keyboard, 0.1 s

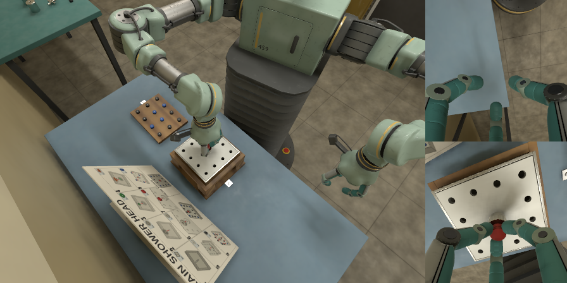R -26 675 351, 0 100 0, 11 0 99, 15, tips 0 -13 145, 15 9 146, -13 8 146. L 353 649 221, 0 100 0, 46 0 89, 39, tips 0 27 146, 24 -14 147, -24 -14 147. Base. Camera 818, -1 88 48, 100 1 0

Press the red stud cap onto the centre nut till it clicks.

R> x15 thumb 0 -9 5 index 13 6 9 middle -14 6 9
